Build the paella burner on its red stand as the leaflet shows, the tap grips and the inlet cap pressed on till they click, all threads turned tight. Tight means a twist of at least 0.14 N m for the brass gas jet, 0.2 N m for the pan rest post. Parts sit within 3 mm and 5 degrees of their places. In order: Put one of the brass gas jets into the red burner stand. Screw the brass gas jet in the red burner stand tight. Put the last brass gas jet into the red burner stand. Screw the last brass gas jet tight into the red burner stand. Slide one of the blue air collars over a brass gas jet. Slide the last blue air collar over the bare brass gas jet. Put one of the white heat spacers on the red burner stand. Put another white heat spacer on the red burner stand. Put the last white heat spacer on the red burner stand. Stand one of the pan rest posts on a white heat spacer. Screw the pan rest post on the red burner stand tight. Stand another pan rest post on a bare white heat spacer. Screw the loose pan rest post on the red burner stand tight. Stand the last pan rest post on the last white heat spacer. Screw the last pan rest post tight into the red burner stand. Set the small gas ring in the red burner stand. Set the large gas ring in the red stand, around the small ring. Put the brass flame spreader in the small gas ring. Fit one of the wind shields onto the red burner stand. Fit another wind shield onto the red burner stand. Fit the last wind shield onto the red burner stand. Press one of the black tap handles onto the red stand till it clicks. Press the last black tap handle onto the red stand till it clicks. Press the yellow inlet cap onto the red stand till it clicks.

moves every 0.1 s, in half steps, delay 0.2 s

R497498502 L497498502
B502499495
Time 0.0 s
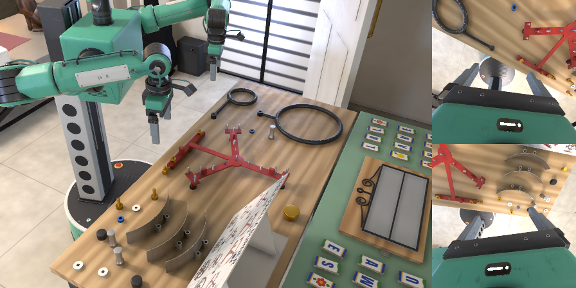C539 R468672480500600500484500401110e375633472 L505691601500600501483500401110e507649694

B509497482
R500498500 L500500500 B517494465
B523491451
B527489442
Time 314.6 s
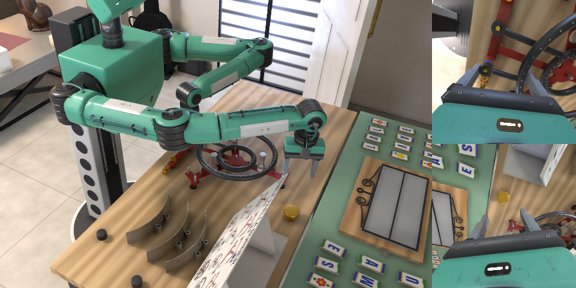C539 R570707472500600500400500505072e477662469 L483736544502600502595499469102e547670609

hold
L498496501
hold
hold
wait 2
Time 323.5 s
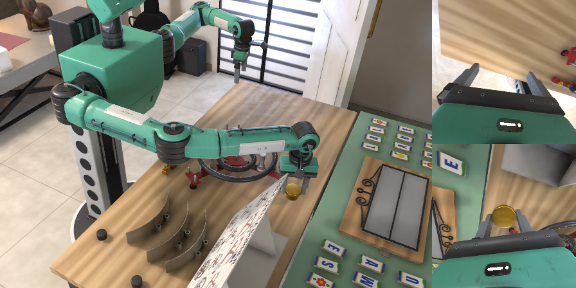C539 R568725476500600499400500503052e476672466 L534715640500600500469500405110e487674720

R438474579500490500500
R436484580500492500500
R435486583503492501500
R435488583503490501500
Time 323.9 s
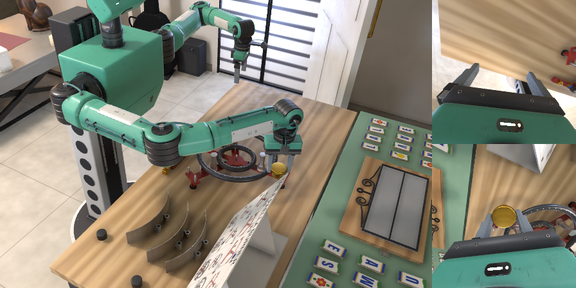C539 R555717494501600499400501495052e469667457 L534715640500600500469500405110e487674720

R436490580501490502500e496494497
R435492583500490500500e502492504
R435496583500492500500e507496510
R437508582501492502500
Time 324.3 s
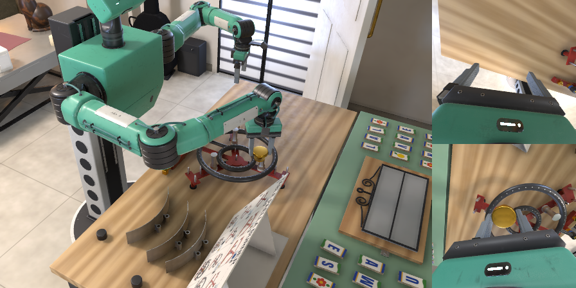C539 R541715512500600500401500488052e468666455 L534715640500600500469500405110e487674720

R442524574503490501500
R458548552502492499500
R477562528500494500500
R490556510
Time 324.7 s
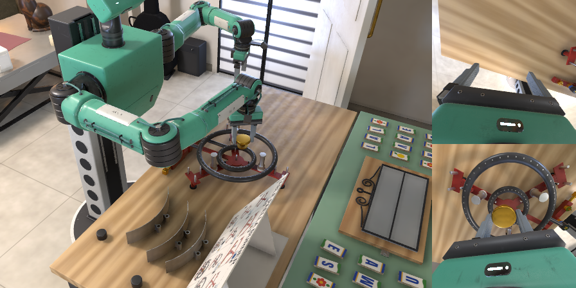C539 R529717527500600500402500482052e469667457 L534715640500600500469500405110e487674720

R495540503
R496520500502500499500
hold
hold
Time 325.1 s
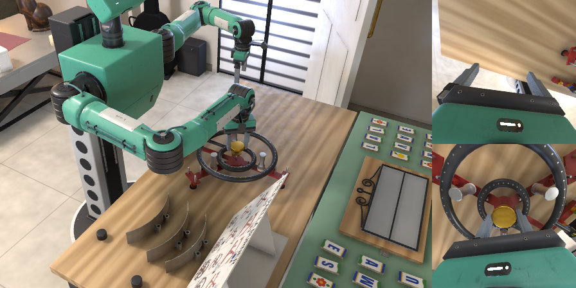C539 R527729531500600500402500480052e470674458 L534715640500600500469500405110e487674720

hold
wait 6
R500500500
R502502499
R499504498e504498503
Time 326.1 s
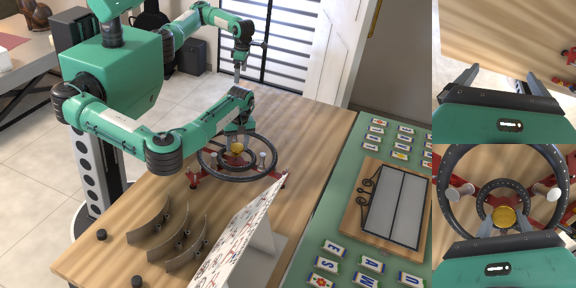C539 R527730531500600500402500480052e470675458 L534715640500600500469500405110e487674720

R497506499e504498503
R497508499
R497508499
R497506499
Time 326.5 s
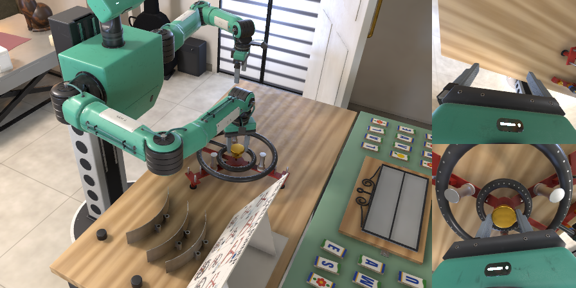C539 R527732531500600500402500480052e470675458 L534715640500600500469500405110e487674720

R497506499
R497508499
R497508499
R497508499
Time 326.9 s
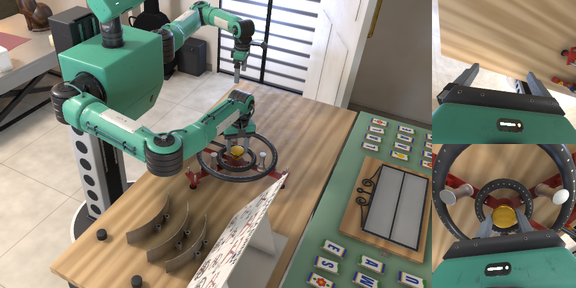C539 R527734531500600500402500480052e470676458 L534715640500600500469500405110e487674720

R497508499
R497508499
R497506499
R497502499
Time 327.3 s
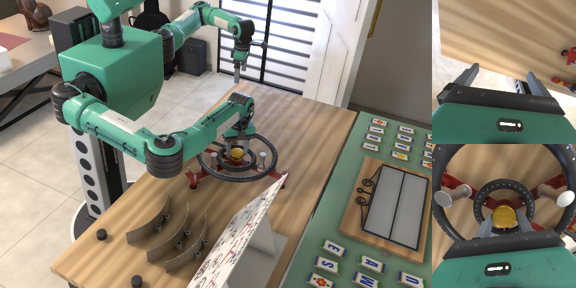C539 R527737531500600500402500480052e470678458 L534715640500600500469500405110e487674720

R497500499
hold
hold
R497500499500500500511
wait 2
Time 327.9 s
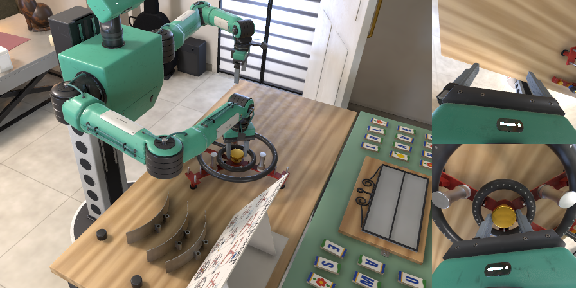C539 R527738531500600500402500480052e470678458 L534715640500600500469500405110e487674720

hold
hold
hold
R497474499
R496446497
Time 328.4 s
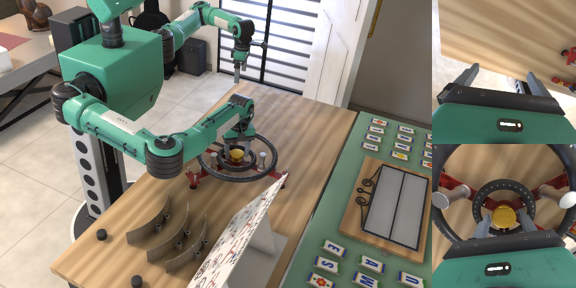C539 R527738531500600500402500480063e470679458 L534715640500600500469500405110e487674720

R494424489500506500500
R488416474500510500460e487456484
R478434446500514500500e468464463
R470460419500518500500e448478442
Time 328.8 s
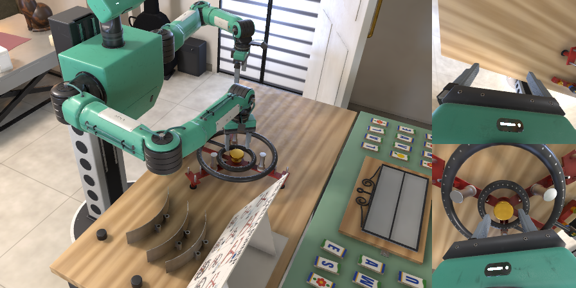C539 R526725529500600500402500482063e470674457 L534715640500600500469500405110e487674720

R465480405500518500500e438490436
R465492405500518500500
R465498405501518502500
R465502405501518502500
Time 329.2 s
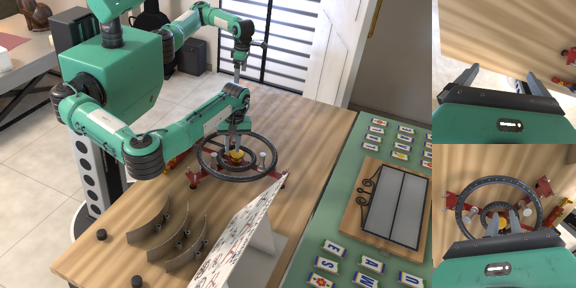C539 R520718512501600500400501495023e459668446 L534715640500600500469500405110e487674720

R465504405500518500500
R464506404500520500500e431504456
R465506405500518500500e432498462
R465504405498518501500
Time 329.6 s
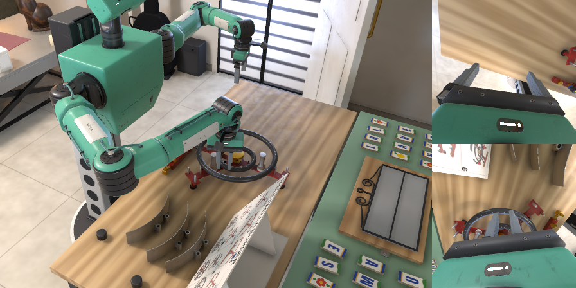C539 R513719491501600501400500509023e443670433 L534715640500600500469500405110e487674720

R465504405498518501500
R465504405500518500500
R464506404500518500500
R467506404500518500500
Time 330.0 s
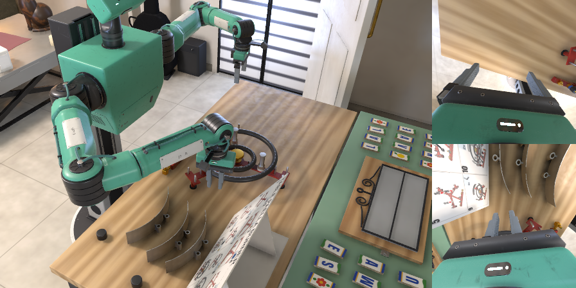C539 R505720470500600500403500523023e427670425 L534715640500600500469500405110e487674720

R466512407500518500500e439506483
R468520411500518500500e445504487 Le504498498
R472532422498516501500
R477542440498514501500
